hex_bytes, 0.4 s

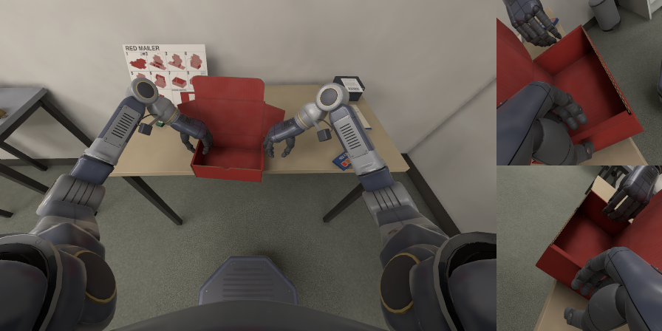R 103 477 379, 0 100 -6, -100 1 6, 24, tips 15 27 125, 21 66 125, 4 67 125, -13 66 121, -27 69 109. L -175 485 404, -1 100 -5, -100 -1 1, 23, tips 15 -27 124, 21 -65 125, 4 -66 125, -13 -67 122, -27 -68 109. Base. Head 0 55. Camera 1318, 0 82 57, 100 0 0

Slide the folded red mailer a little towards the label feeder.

8198F86CF7FC7D981D94F7FE7988008008677FB8008698017FF8738007F48698007F388C7287FF80283AC2E800800800800800800800800800800800800800800800800800800800800
